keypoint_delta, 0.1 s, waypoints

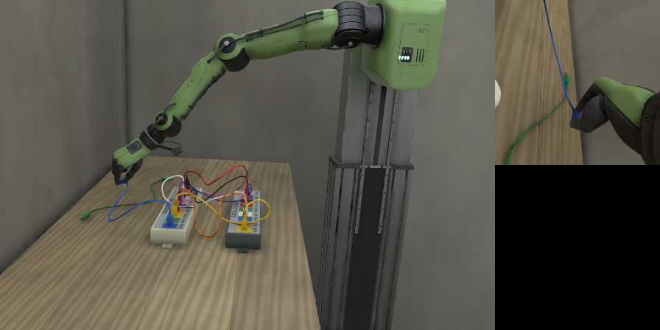R -358 464 1424, -36 86 35, -70 -1 -72, 4, tips 14 33 125, 16 59 126, 6 45 63, -10 43 55. Base. Camera 543, 1 27 96, 100 -4 0

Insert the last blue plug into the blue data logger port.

R502478500494499497501499503t502516495i502485495m500499501r500499500 B500500500
